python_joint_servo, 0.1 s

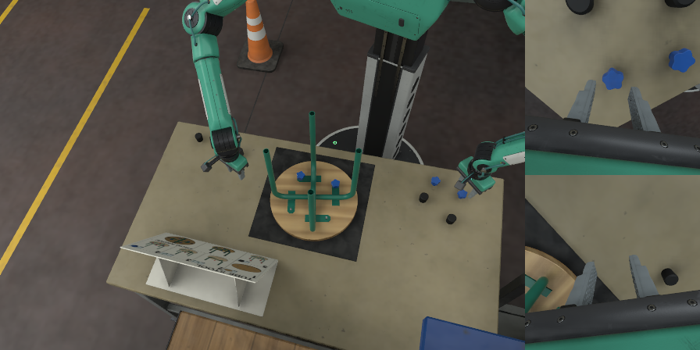R joints 40 41 -80 79 -124 61 52, 514 -284 115, -1 1 -100, -14 -99 0, 43. L joints 19 65 -101 101 16 -35 53, 157 407 60, -1 -1 -100, -48 -88 1, 42. Torso joints 920. Base. Camera 1001 336 1431, -35 -35 -87, -55 83 -12
right.servo_j([0.692, 0.709, -1.397, 1.378, -2.172, 1.059, 0.904])
right.gripper.move(0.043)
left.servo_j([0.327, 1.141, -1.765, 1.764, 0.276, -0.613, 0.922])
left.gripper.move(0.042)
torso.move(0.920)
base.move(0.000, 0.000, 0.000)

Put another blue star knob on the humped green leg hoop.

left.servo_j([0.314, 1.104, -1.760, 1.706, 0.273, -0.591, 0.921])
